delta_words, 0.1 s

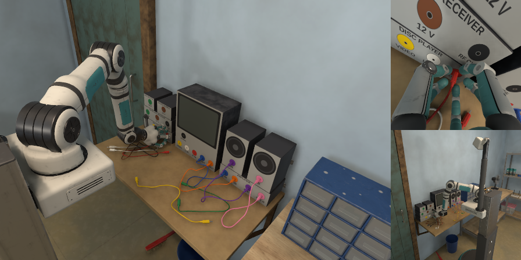R -117 798 1141, 63 42 65, 60 28 -75, 35, tips 0 -26 146, 23 -8 146, 14 20 146, -15 21 146, -24 -8 146. Base. Camera 853, 4 55 83, 100 -7 0

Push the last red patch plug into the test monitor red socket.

R left 7 up 15 near 7 tipnear 1 tipleft 1 open 4t500499501i502500501m502503500r499501501l499500501 B500500500
